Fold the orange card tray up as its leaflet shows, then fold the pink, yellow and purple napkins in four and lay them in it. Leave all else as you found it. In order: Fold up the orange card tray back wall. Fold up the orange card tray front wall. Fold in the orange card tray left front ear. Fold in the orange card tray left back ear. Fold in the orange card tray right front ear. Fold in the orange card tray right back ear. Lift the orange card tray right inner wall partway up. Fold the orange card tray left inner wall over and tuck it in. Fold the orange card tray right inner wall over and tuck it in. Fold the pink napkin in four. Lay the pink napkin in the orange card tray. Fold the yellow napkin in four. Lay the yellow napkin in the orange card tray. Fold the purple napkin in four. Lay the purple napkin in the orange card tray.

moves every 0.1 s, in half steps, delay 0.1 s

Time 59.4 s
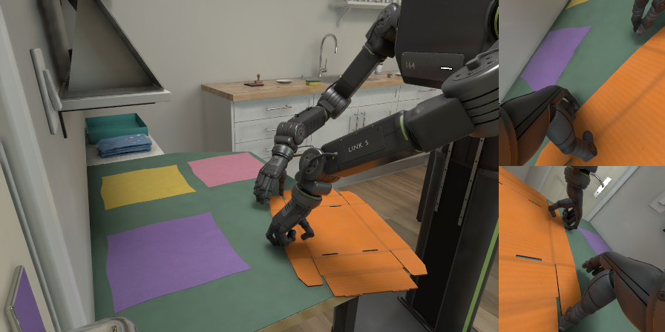C522 R521605448491599486447483417081t513490603i518589604m503590606r490590602l476588586e581553532 L528609396526597501597474504028t513488590i513433591m505463562r492467556l482467550e588519356

R510470498 L500498500
R534470486 L498498498
R561480476502498500500
R578488467 L498496498500500502500i500500501
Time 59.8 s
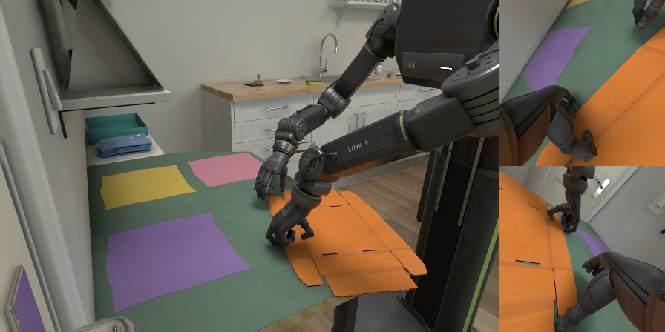C522 R522602447491599486447483417081t513490603i518589604m503590606r490590602l476588586e582553533 L527609396526597501597474504028t513488590i513433591m505463562r492467556l482467550e588519356

R583494464502498498500 L498496498
R585498461502498498500 L496498499
R585500461502498498500 L496498499500500502500
R585500463 Li500500499
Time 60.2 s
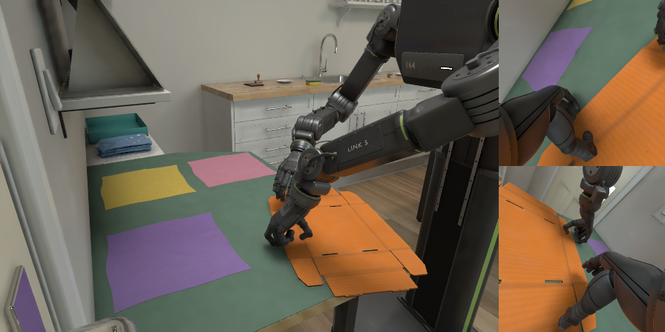C522 R536600441492599487448484416081t513490603i518589604m503590606r490590602l476588586e589557531 L526609396525597501597475504028t513488590i513433592m505463562r492467556l482467550e588519356

R585498463502498498500 L500498500499500504500
R585498463
R585498463504498497500 L500500500
R585498463 L500500500501500504500
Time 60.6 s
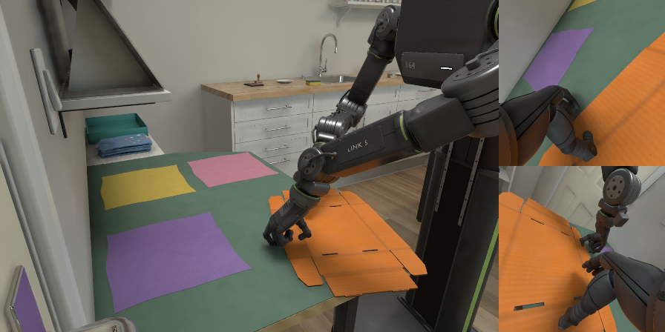C522 R550600435493599488448486416081t513490603i518589604m503590606r490590602l476588586e597561527 L526609396523597501597477504028t513488590i513433591m505463562r492467556l482467550e588519356

R578502467502498500500
R558514474
R536520484 L500498502
R517518495
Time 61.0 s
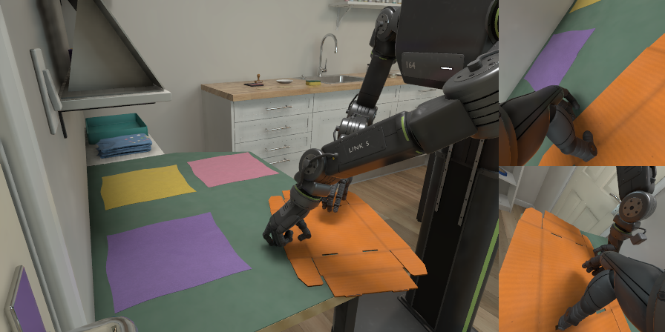C522 R563601428493599489449487415081t513490603i518589604m503590606r490590602l476588586e605564523 L526609396522598501598478504028t513488590i513433591m505463562r492467556l482467550e588520356

hold
hold
hold
hold
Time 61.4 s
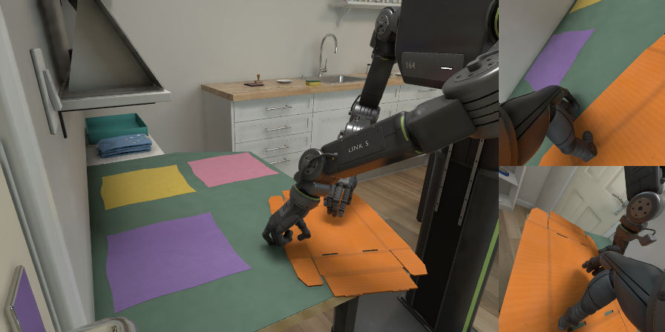C522 R565603428493599489449487415081t513490603i518589604m503590606r490590602l476588586e607565522 L525609396522598501598478504028t513488590i513433591m505463562r492467556l482467550e588520356

hold
R500502500
R500504500
R502504500
R502504502
R502506502
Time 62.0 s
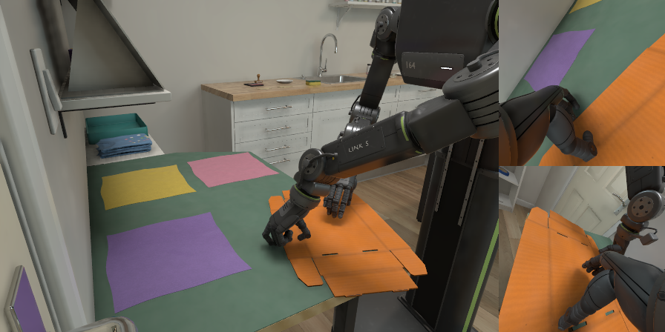C522 R565604428493599489449487415081t513490603i518589604m503590606r490590602l476588586e607565522 L525609396522598501598478504028t513488590i513433591m505463562r492467556l482467550e588520356

R502506502
R502506500
R502504500
R500506500
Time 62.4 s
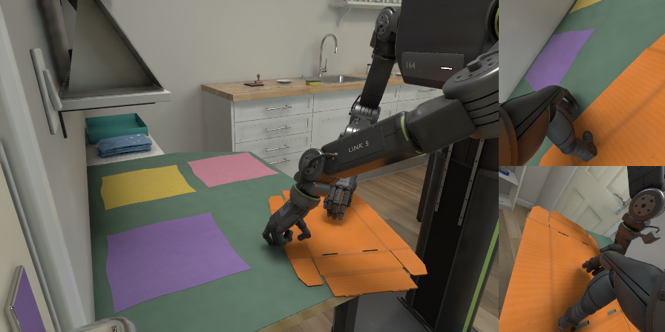C522 R565605428493599489449487415081t513490603i518589604m503590606r490590602l476588586e607565522 L525609396522598501598478504028t513488590i513433591m505463562r492467556l482467550e588520356

R500506502
R500506502
R502508502
R502508502
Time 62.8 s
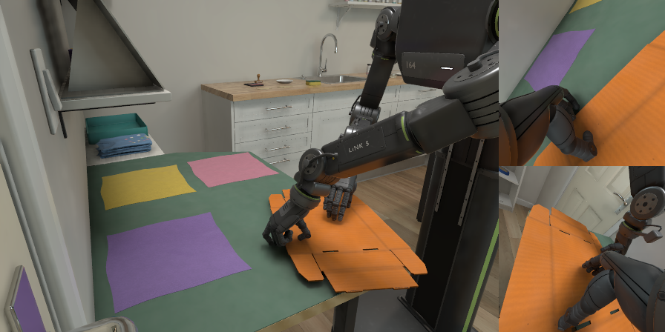C522 R565606428493599489449487415081t513489603i518589604m503590606r490590602l476588586e607565522 L525609396522598501598478504028t513488590i513433591m505463562r492467556l482467550e588520356

R502498502
R500498502
hold
hold
